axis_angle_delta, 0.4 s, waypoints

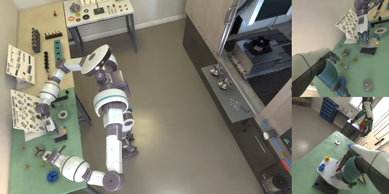R 553 30 95, 0 1 -100, -1 100 1, 5, tips 21 41 153, 24 77 155, 9 55 80. L 542 328 195, 1 0 -100, -82 57 -1, 119, tips 21 14 152, 30 -130 154, 6 -130 154. Base. Camera -76 993 1805, -11 -52 -84, -96 28 -5

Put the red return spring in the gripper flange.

right position: 0.0 0.0 0.0; gripper: 0.8; thumb: 0.0 -0.3 0.0; index: 0.0 0.2 0.0; middle: 0.0 0.0 0.0
left position: 0.0 0.0 0.0
base: 0.0 0.0 0.0
